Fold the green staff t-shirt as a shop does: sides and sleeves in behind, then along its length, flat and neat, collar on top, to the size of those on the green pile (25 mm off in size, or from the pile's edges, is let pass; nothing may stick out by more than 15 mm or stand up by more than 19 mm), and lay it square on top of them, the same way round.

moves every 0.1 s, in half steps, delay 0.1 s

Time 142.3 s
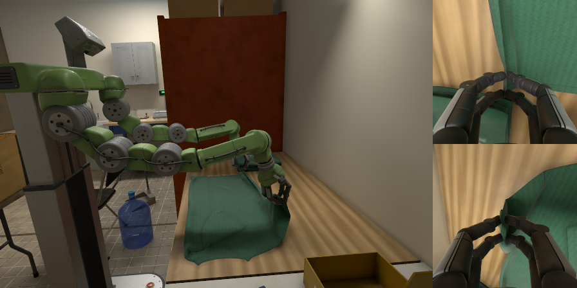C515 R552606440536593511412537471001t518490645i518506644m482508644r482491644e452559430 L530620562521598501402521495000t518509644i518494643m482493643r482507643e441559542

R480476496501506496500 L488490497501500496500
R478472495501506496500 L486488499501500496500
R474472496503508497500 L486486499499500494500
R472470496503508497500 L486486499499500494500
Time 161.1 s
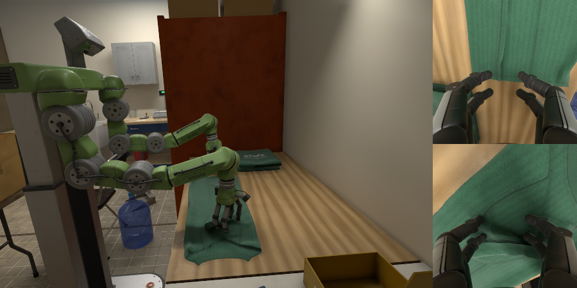C515 R503627438500600500444500417069t519457646i518543646m482542646r482457647e426574431 L495610557514599501401514495043t518529647i518470647m482471647r482530647e414569536

R491498504
R490498506
R488498508
R486498507
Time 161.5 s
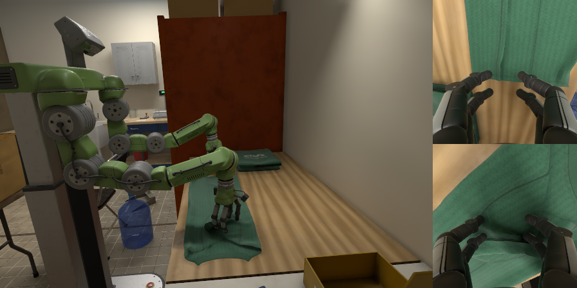C515 R502627439500600500444500417069t519457646i518543646m482542646r482457647e425575431 L495610557514599501401514495043t518529647i518470647m482471647r482530647e414569536

R484498507
R484496507
R484494509
R486494509
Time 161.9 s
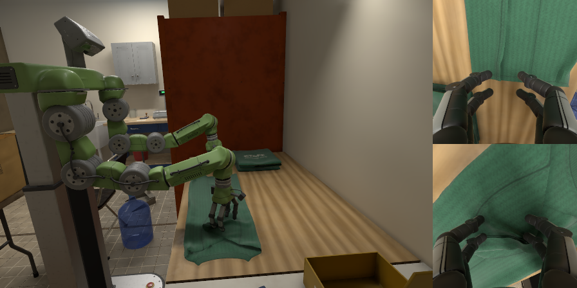C515 R499626440500600500444500417069t519457646i518543646m482542646r482457647e422575432 L495610557514599501401514495043t518529647i518470647m482471647r482530647e414569536

R486494507
R486492507
R486492507
R484496507
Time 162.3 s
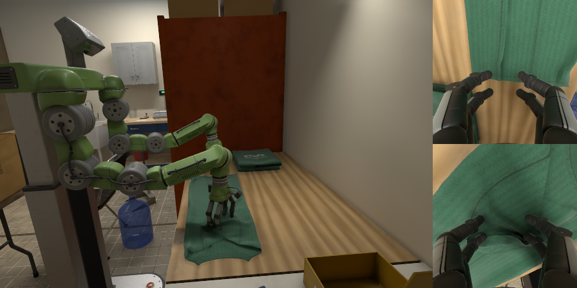C515 R496625442500600500444500417069t519457646i518543646m482542646r482457647e420575432 L495610557514599501401514495043t518529647i518470647m482471647r482530647e414569536

R486496507
R484498509
R484498509
R484498509
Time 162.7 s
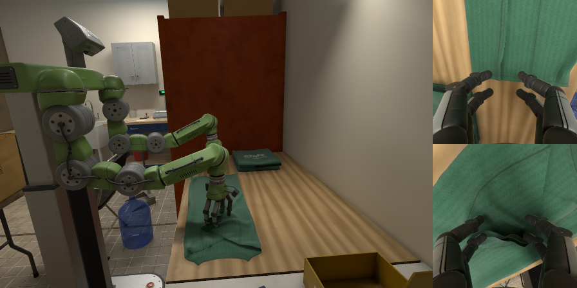C515 R493625444500600500444500417069t519457646i518543646m482542646r482457647e418576433 L495610557514599501401514495043t518529647i518470647m482471647r482530647e414569536

R486498509
R486498507
R486500507
R484500507
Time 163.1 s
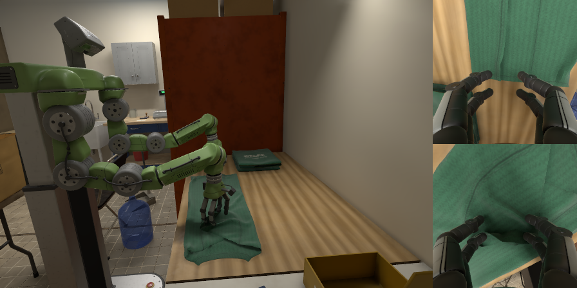C515 R491625446500600500444500417069t519457646i518543646m482542646r482457647e416577433 L495610557514599501401514495043t518529647i518470647m482471647r482530647e414569536

R484500509
R484504509
R486506507
R486504507
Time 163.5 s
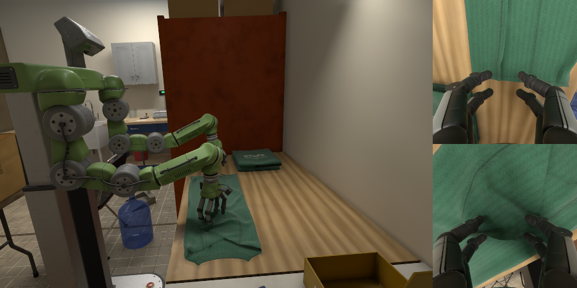C515 R488625448500600500444500417069t519457646i518543646m482542646r482457647e413578433 L494610557514599501401514495043t518529647i518470647m482471647r482530647e414569536

R486502507
R484502507
R484502507
R484502509
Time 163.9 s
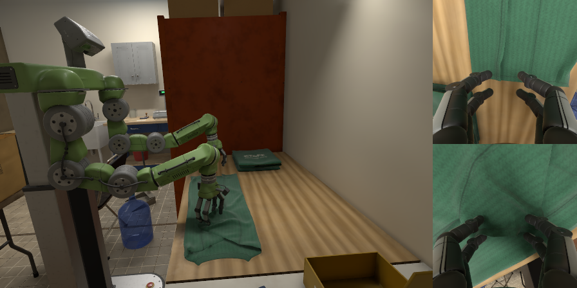C515 R485626450500600500444500417069t519457646i518543646m482542646r482457647e411579433 L495610557514599501401514495043t518529647i518470647m482471647r482530647e414569536

R486500509
R486500507
R487502505
R489500506
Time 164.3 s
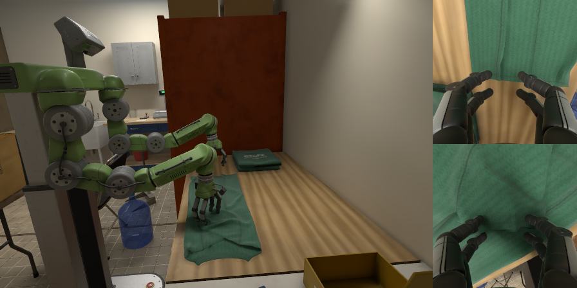C515 R483627452500600500444500417069t519457646i518543646m482542646r482457647e409579434 L495610557514599501401514495043t518529647i518470647m482471647r482530647e414569536

R491500504
R493500503
R496496501
R496492501
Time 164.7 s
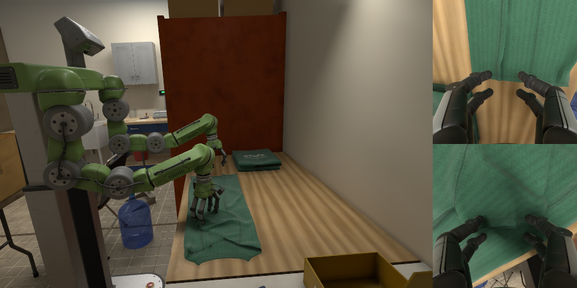C515 R481627453500600500444500417069t519457646i518543646m482542646r482457647e408579434 L494610557514599501401514495043t518529647i518470647m482471647r482530647e414569536

R496486501
R496482501
R496476501
R496474499
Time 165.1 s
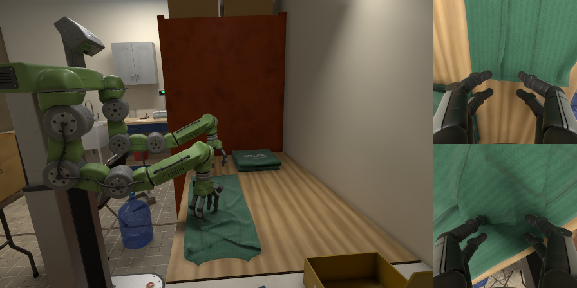C515 R481623453500600500444500417069t519457646i518543646m482542646r482457647e408578434 L495610557514599501401514495043t518529647i518470647m482471647r482530647e414569536

R498472498
R503474497
R505474495
R508474493
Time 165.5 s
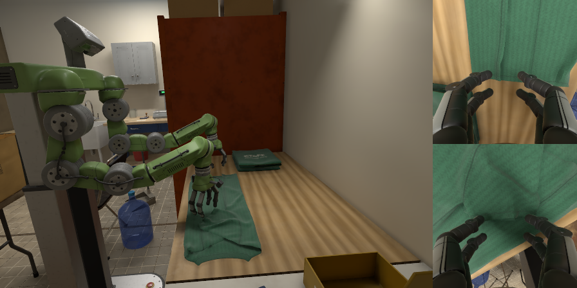C515 R481618453500600500444500417069t519457646i518543646m482542646r482457647e409575434 L494610557514599501401514495043t518529647i518470647m482471647r482530647e414569536

R508474491
R510474490
R512478490
R512482490
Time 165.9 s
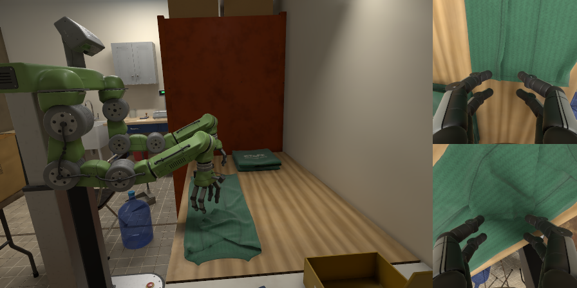C515 R483613451500600500444500417069t519457646i518543646m482542646r482457647e411571434 L495610557514599501401514495043t518529647i518470647m482471647r482530647e414569536

R510486492
R505490495
hold
hold
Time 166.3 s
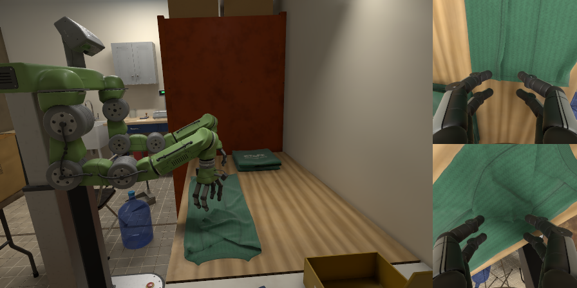C515 R485611450500600500444500417069t519457646i518543646m482542646r482457647e413570434 L495610557514599501401514495043t518529647i518470647m482471647r482530647e414569536

hold
R498494500 L498494498
R498484498e504484501 L498484498e506490501
R498470498e504470501 L498468500e506474501
R498456500e504458501 L498454500e504460501
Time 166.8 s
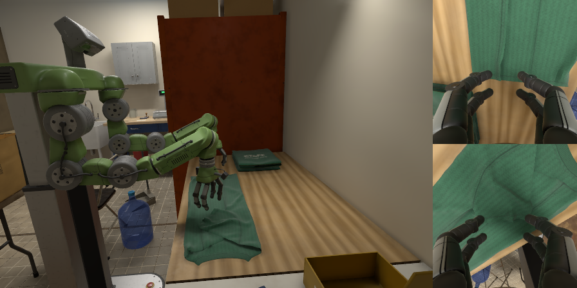C515 R486609450500600500444500417069t519457646i518543646m482542646r482457647e413567434 L495608557514599501401514495043t518529647i518470647m482471647r482530647e414566536

R498448500e504452501 L496448499e504452501
R498448500e504452501 L496450499e504452501
R498454498e502454500 L498454500e504454501
R498456498e502456500 L498456500e504456501
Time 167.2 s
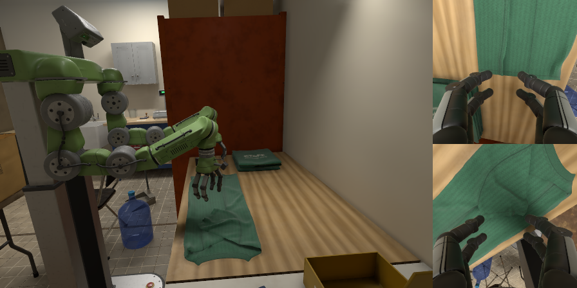C515 R486598450500600500444500417069t519457646i518543646m482542646r482457647e413557434 L494598557514599501401514495043t518529647i518470647m482471647r482530647e414557537

R498456500e502456500 L498454498e504454501
R498454500e502456500 L498454498e504456501
R496456499e502456500 L498454500e504456501
R497456497e502456500 L498456500e504456501
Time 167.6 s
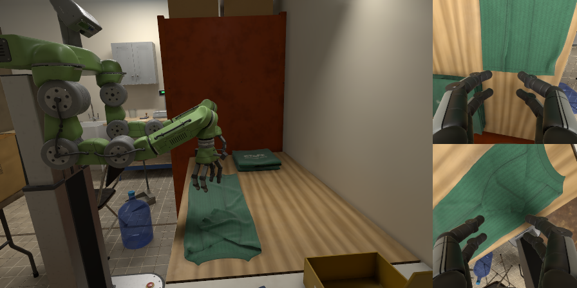C515 R486589450500600500444500417069t519457646i518543646m482542646r482457647e413547434 L495588557514599501401514495043t518529647i518470647m482471647r482530647e414547537

R498460500e504460501 L496460499e502458500
R498472500e504468501 L497472497e502466500
R498488500e502484500 L498486500e502482500
hold
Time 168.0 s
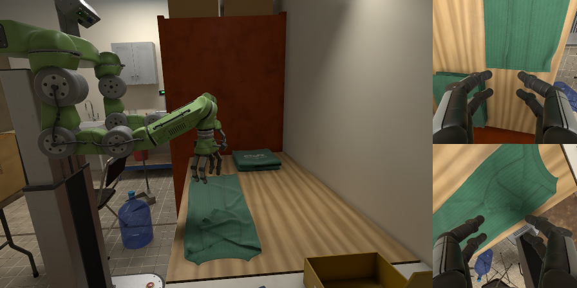C515 R485582450500600500444500417069t519457646i518543646m482542646r482457647e413541434 L494582557514599501401514495043t518529647i518470647m482471647r482530647e414541536

hold
hold
hold
L497498497500502500500
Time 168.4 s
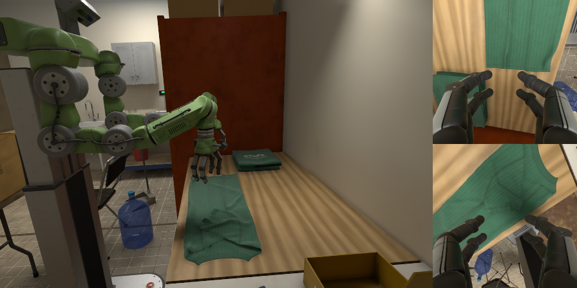C515 R486583450500600500444500417069t519457646i518543646m482542646r482457647e413541434 L495582557514599501401514495043t518529647i518470647m482471647r482530647e414541537

R497498497 L495498495500504500500
L496500491500506500500
R495500497 L494500489500508500500
R495502495 L493502486502510502500
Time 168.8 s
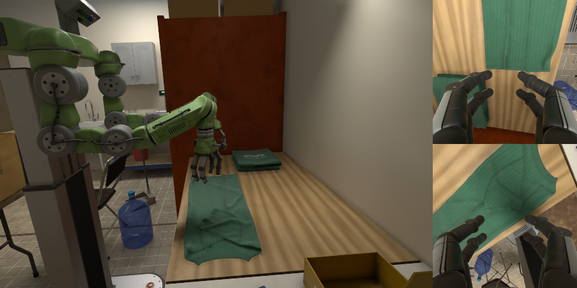C515 R485583450500600500444500417069t519457646i518543646m482542646r482457647e412541434 L494582556514599500401514499043t518529647i518470647m482471647r482530647e413541536

R495504495 L491502484502512502500
R493504494500498500500 L490504479502516500500
R491504492t500501500i500499500m500499500r500501500 L489506477502520500500
R491504492 L485506474502522502500
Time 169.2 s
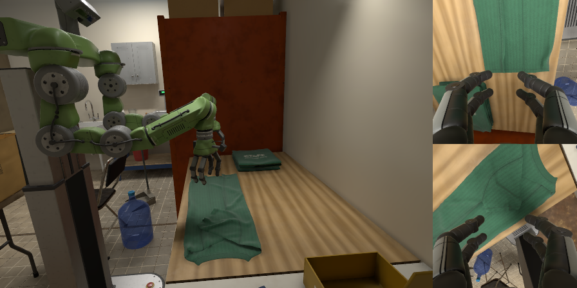C515 R484584448500600500445500417069t519457646i518543646m482542646r482457647e411542433 L492583552513599500401513510043t518529647i518470647m482471647r482530647e412542534

R491506492500498500500 L484506470502524502500
R490508492t500501500i500499500r500501500 L483508466502528502500
R490508490500498500500 L481510463502530502500
R490510490500498500500t500504500i500494500m500494500r500506500 L480510461502534502500
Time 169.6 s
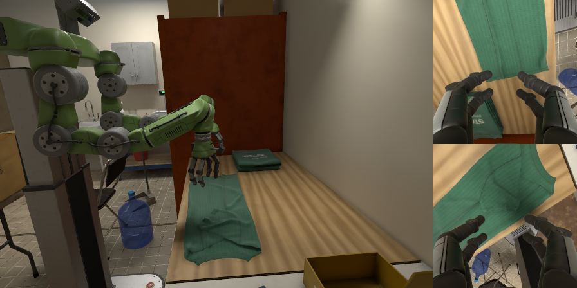C515 R483586447500600500446500416067t519458646i518542647m482542646r482458647e409543432 L489585545511599499405511529043t518529647i518470647m482471647r482530647e409544532

R488510487500498500500t500502500i500498500m500498500r500502500 L479512457501536504500
R488510487500496500500t500504500i500494500m500494500r500506500 L477512454501538504500
R488510487t500500501i500501500m500501500r500499500 L475512454501538504500
R486512487500498500500t500499500i500501500r500499500 L473512453503540505500
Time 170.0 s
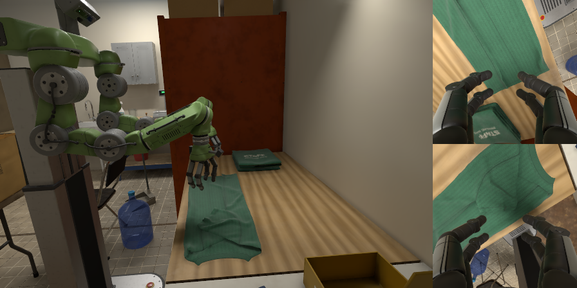C515 R481588444500600500448500415059t519462647i518537647m482537646r482463647e407545431 L484588536508600498416508554043t518529647i518470647m482471647r482530647e405546529

R486512487500498500500t500499500i500501500m500501500r500499500 L473512453503540503500
R486512487500496500500 L473512453502540502500
R488510487t500501500i500499500m500499500r500501500 L473512453501538504500
R488512489500498500500t500505499i500493499m500493499r500507499 L473512453501540504500
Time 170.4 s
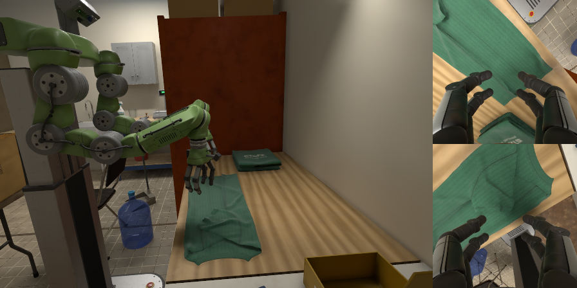C515 R478591442500600500449500414062t519461647i518539647m482539646r482461647e404546430 L479591527505600498435505576043t518529647i518470647m482471647r482530647e401548526

R488512489500498500500t500502500i500499500m500499500r500501500 L473514453501540504500
R486512487500496500500t500503500i500495500m500495500r500505500 L473514453501540504500
R486512487t500500501i500502501m500502501r500498501 L473512453503540503500i500501500r500499500
R488510487500498500500i500501500r500499500 L471512453503538503500
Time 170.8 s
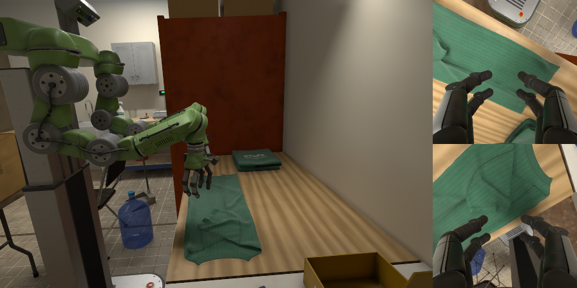C515 R476593439500600500451500413054t519464647i518535646m482535646r482465647e401548429 L473594517502600499460502592043t518529647i518470647m482471647r482530647e397550523

R486512487500498500500i500501500m500501500r500499500 L471512453501538504500
R486512487500496500500 L471512455501540504500
R488512489t500501500i500499500m500499500r500501500 L471512455502540502500
R488510489500496500500 L471512455500538502500
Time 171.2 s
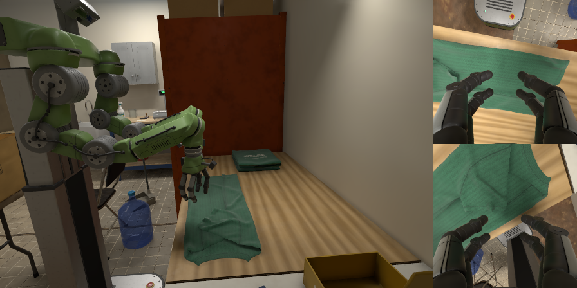C515 R474596437500600500453500412056t519464647i518536647m482536646r482464647e399549429 L467596507500600500488500599042t518529647i518471647m482471647r482529647e394552521

R488510489 L469510454500536502500
R488510487500498500500i500499500m500499500r500501500 L469510454500536500500
R488512487498498500500t500501500 L467512454500538500500
R486512487t500505499i500494499m500494499r500506499 L469512454498538500500
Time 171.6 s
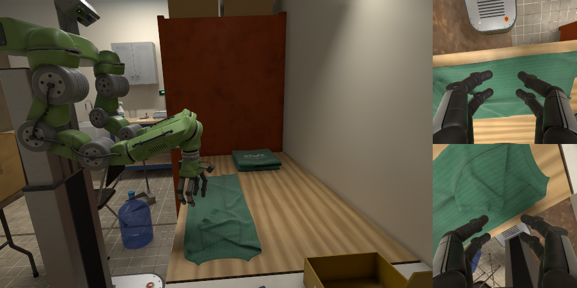C515 R472599434500600500455500411054t519465647i518535647m482535647r482465647e396550428 L461599498500600501515499599042t518529647i518471647m482471647r482529647e390554520

R486512489500496500500t500502500i500498500m500498500r500502500 L469512454498536500500
R488510489t500504499i500495499m500495499r500506499 L467512454500536502500
R488512489500496500500t500499500i500501500m500501500r500499500 L467512454500538502500
R488512487 L467512456498538500500
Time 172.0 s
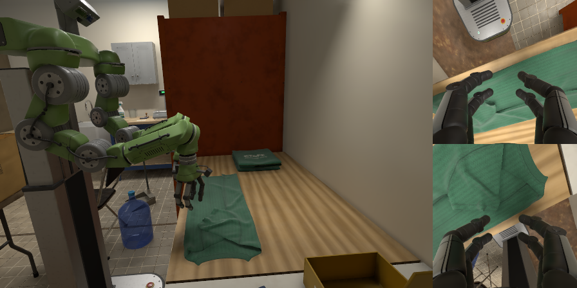C515 R469601432500600500457500410047t519468646i518531646m482531646r482469646e394552427 L455601488499600501541500591042t518529647i518471647m482471647r482529647e387556519

R488512487500498500500t500500501i500501501m500501501r500499501 L465512456498538500500
R486510489500498500500t500501500 L465510456498538500500
R486512489500496500500t500501500 L465510456500536500500
R488512489t500501500i500499500m500499500r500501500 L465510456500536500500
